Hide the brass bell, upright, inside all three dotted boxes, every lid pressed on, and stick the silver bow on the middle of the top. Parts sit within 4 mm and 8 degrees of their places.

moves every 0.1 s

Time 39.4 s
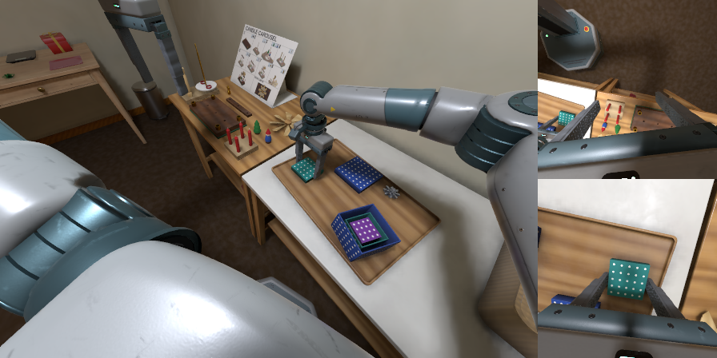C553 R534628356507600498443505582085e590543299 L429558369500600500414500551128e367505311

R507475483501502500500e514480492
R514469468501505501500e528475485
R521466455501507501500e540470477
R525466446500508502500
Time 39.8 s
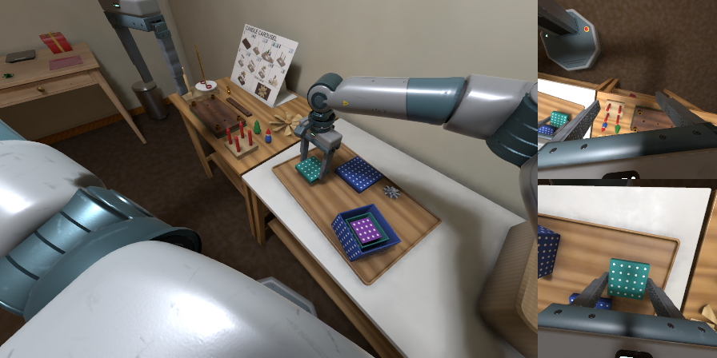C553 R538619348507600499446504584085e598535295 L429558369500600500414500551128e368505311

R527466442500508502500
R527467440500509502500
R527470438500509502500
R528475437500509502500
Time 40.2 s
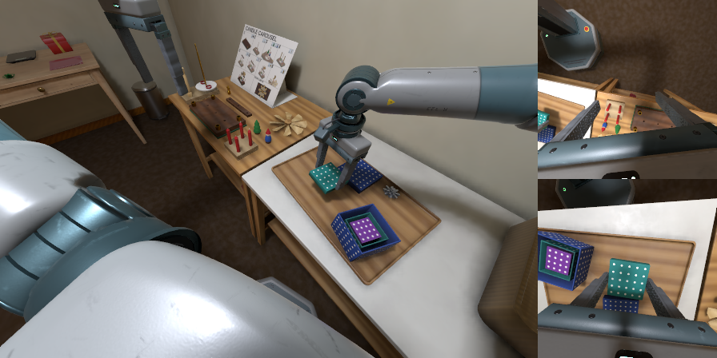C553 R546609330504600500454502589085e613527285 L429558369500600500414500551128e367505311

R529481436500509502500e544484458
R530489434499509502500e542488457
R530494433499510502500e543492454
R530497433499510502500e541496453
